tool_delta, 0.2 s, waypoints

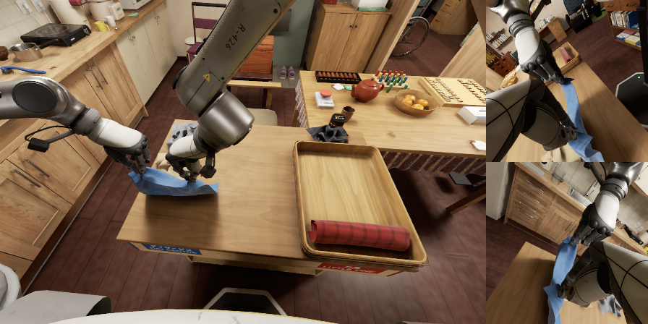R -136 427 296, -1 100 1, -95 -1 32, 0, tips 18 47 134, 18 62 136, 7 48 67, -11 46 60. L -277 427 323, 0 100 0, -100 0 3, 0, tips 17 -40 135, 18 -55 135, 7 -48 68, -11 -47 60. Base. Camera 638, 0 78 63, 100 0 0

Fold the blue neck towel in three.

R486494472501500495501t505537480i507462479m500500500r500499500 L492492471500500500501t505461480i508537477m500500501r500500500 B500500500
